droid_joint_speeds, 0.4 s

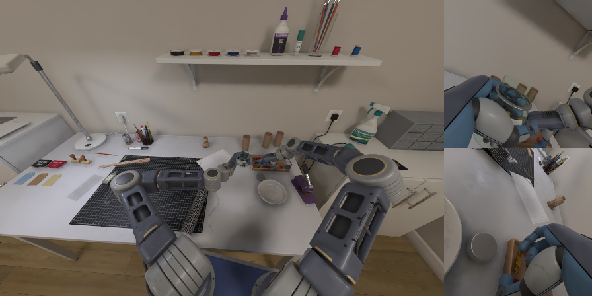R joints 40 63 55 86 -15 43 -74, 758 -106 58, 0 0 -100, 24 97 0, 27, tips 13 11 92, 13 65 92, 5 37 63, -9 34 56. L joints 63 93 85 140 1 -45 -13, 669 -4 196, 35 -92 -16, -94 -34 -6, 19, tips 13 -20 102, 17 -54 103, 4 -48 103, -11 -54 100. Torso joints 438. Camera 145 18 698, 74 16 -65, 21 -98 0

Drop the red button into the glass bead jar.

[-0.04, -0.14, -0.22, 0.04, 0.12, -0.43, 0.48, 0.87, 0.002, 0.031, -0.009, 0.006, -0.035, -0.012, 0.000, 0.001, -0.007, 0.000, 0.000, -0.004, 0.00, 0.00, 0.00, 0.00, 0.00, 0.00, 0.00, 0.95, -0.002, 0.001, 0.000, 0.000, 0.000, 0.000, 0.000, 0.000, 0.000, 0.001, 0.003, -0.003, 0.000]
